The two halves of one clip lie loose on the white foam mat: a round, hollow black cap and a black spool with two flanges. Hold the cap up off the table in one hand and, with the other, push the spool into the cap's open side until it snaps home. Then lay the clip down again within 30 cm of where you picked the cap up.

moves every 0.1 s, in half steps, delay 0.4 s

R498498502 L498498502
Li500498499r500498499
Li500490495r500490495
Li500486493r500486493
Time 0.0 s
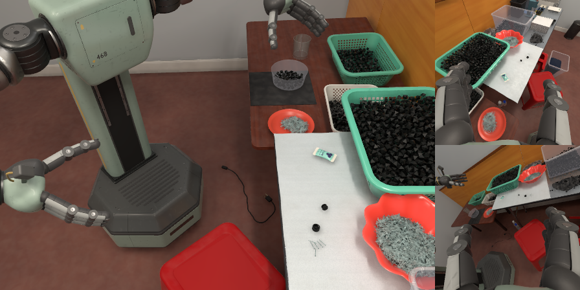C546 R435623351585538535519539410126t500425645i523574647m500574647r477574647e326618382 L547619467538553424410503457126t500576645i523426647m500426647r477426647e521611589

Li500480489r500480489
Li500485491r500485491
Li500487491r500487491
Li500491492r500491492
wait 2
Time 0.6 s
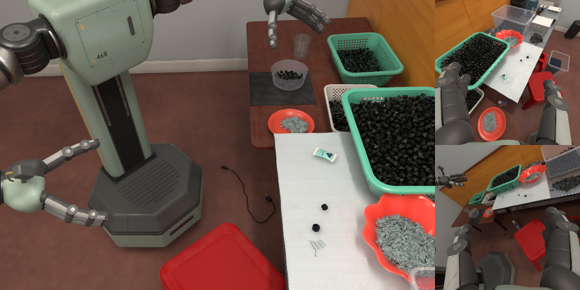C546 R435623351585538535519539410126t500425645i523574647m500574647r477574647e326618382 L547619467538553424410503457126t500576645i523409638m500426647r477409638e521611589

Ri500503499r500503499
Ri500511495r500511495 Li500499500r500499500
Ri500517491r500517491 Li500500501r500500501
Ri500521487r500521487 Li500500501r500500501
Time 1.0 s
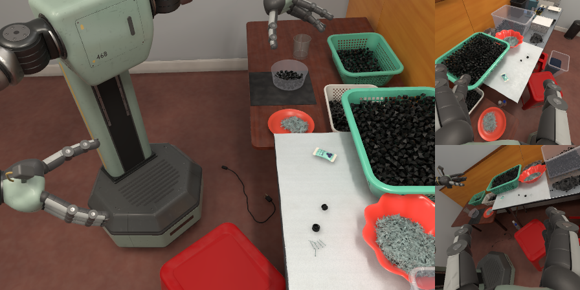C546 R435623351585538535519539410126t500425645i523574647m500574647r477574647e326618382 L547619467538553424410503457126t500576645i523399630m500426647r477399630e521611589

Ri500517489r500517489
Ri500512492r500512492
Ri500508494r500508494 Li500499499r500499499
hold
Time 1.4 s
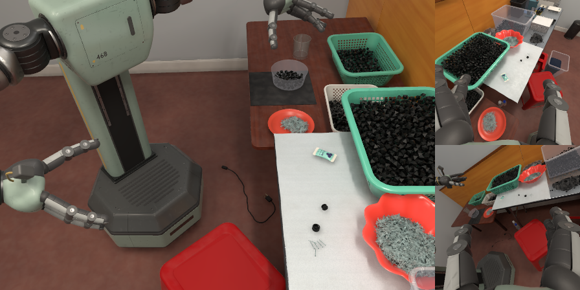C546 R435623351585538535519539410126t500425645i523586641m500574647r477586641e326618382 L547619467538553424410503457126t500576645i523397629m500426647r477397629e521611589

hold
R505498505499498496500t500504500m500496500 L500504490498494509500t500496500i500499499m500504500r500499499
R514500511502496489500t500507500m500493500 L503514471492484522500t500493500m500508500
R526500517503494483500t500510500m500490500 L504526448486474535500t500490500m500510500
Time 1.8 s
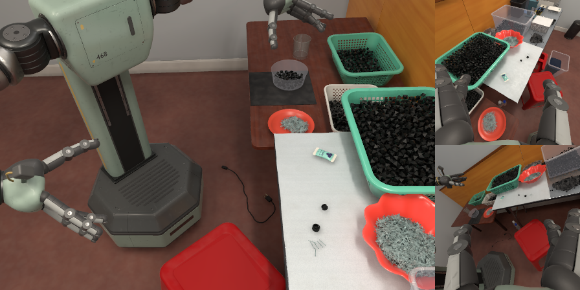C546 R435623351585538535519539410126t500424645i523602630m500574647r477602630e326618382 L547619467538553424410503457126t500576645i523399630m500426647r477399630e521611589

R535502524504492479500t500511500m500490500 L503534432481464549500t500489500m500510500
R540500527505492475500t500509500m500490500 L503536422478458557500t500491500m500510500
R543500530505490473500t500508500m500489500e518550501 L504540414477454561500t500492500m500511500
R543500530505490471500t500506499m500489499e530560498 L505542411477452561500t500494500m500511500
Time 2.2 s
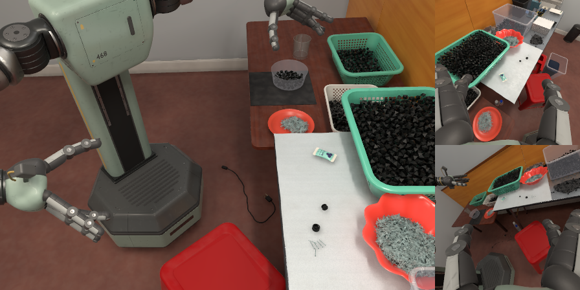C546 R437623353587534537523539411121t500429645i523603629m500568647r477603629e326621382 L547621463538555425414491450121t500571645i523399631m500432647r477399631e525612581

R545500530506492470500t500506499m500489499e535568501 L505542411479450561500t500494499m500511500
R545500530506492470500t500506500m500490500e541568502 L506540413479448561500t500494499m500511498e514498406
R545500532506492470500t500507500m500489500e548568505 L506540413479446559500t500493499m500511493e509496409
R543500530506494470500t500508500m500489500e552566506 L506538415478446557500t500492500m500511489
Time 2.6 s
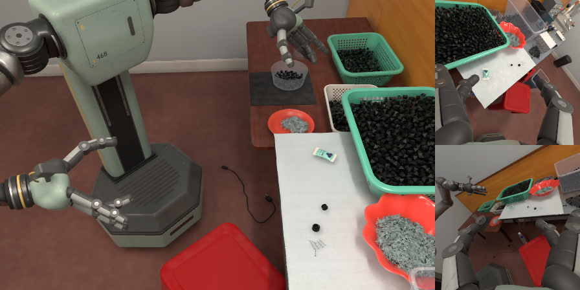C546 R447623358588516544536536414098t500440646i523603629m500555647r477603629e329631382 L548630445536560428446451432098t500560646i523399631m500445647r477399631e532615560

R543500530505494471500t500509500m500488500e559566511 L504542416480446557500t500491499m500511486
R545500532505494471500t500509499m500488500e561562513 L506542415480444557500t500491497m500510490
R545500532507494472500t500509500m500488500 L506540415480444555500t500491493m500510494
R545500532507494472500t500509500m500495500 L506538415482442552500t500491490m500509498
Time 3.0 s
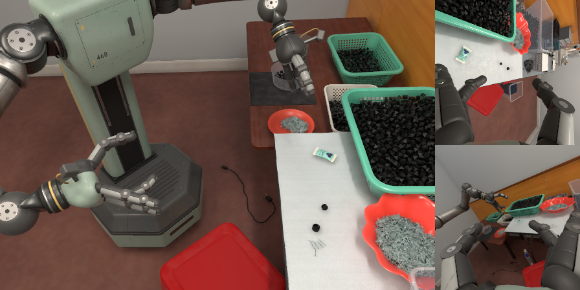C546 R456623364587497549548531418082t500445645i523603629m500545647r477603629e336642383 L549639427534565433496429429079t500554645i523399631m500457645r477399631e534615545

R545498532506494470500t500509500m500495500 L504538414482440552500t500490488m500503500
R545500530506496470500t500510500 L504540414481440550500t500490489m500504500
R545502532507496472500t500511500 L506542415481440550500t500491493
R545502534507498472500t500501500 L506540415483440550500t500492497
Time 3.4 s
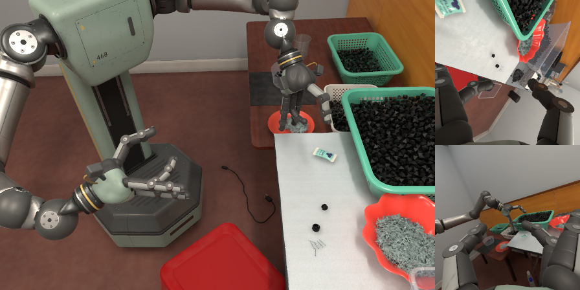C546 R467623371581474553558522422056t500456645i523603629m500529647r477603629e351658386 L550650406531572438559434454053t500543641i523399631m500472631r477399631e531620518

R545498534507498472500t500510498i500498501m500484495r500498501 L506536415483438548500t500493500
R540498529505498475500t500502500i500500499m500499500r500500499 L506532424486444541500t500500502i500499499m500509497r500499499
R533498522504498479500t500505500i500501499m500502501r500501499 L504526438488454533500t500497501i500498498m500500499r500498498e428484412
R527500521505498483500t500505499i500501499m500499500r500501499 L505518450489460527500t500498500m500499500e426478423
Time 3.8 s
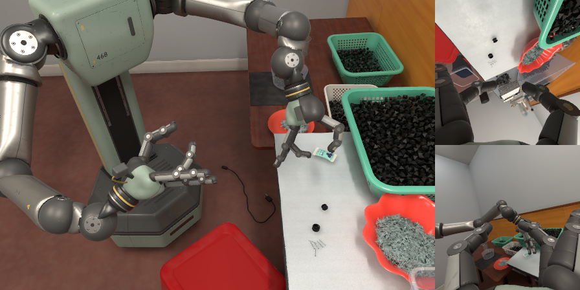C546 R477623377571454554565512425042t500466645i523603629m500526646r477603629e363666391 L551659386529577443592462496037t500531629i523399631m500476631r477399631e521622497

R522498518503500485500t500503500i500501500m500504501r500501500 L507514460490468522500i500497497r500497497e427466429
R515498515502500489500 L503510473493478516500e434458445
R508496509 L496510491498488509500e460472471
L496500503e486490490
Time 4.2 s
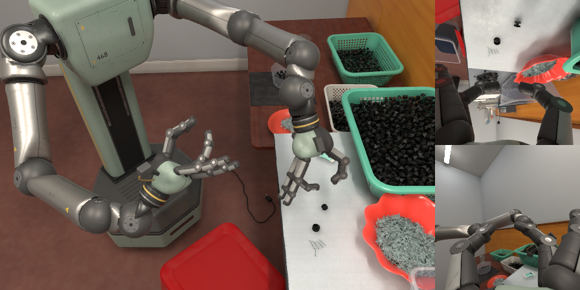C546 R485623382560440553568503426035t500470645i523602629m500523646r477602629e374668394 L552667370527580447593492535029t500527630i523400631m500480629r477400631e506618478

R500498502500500500500
hold
L499496506
hold
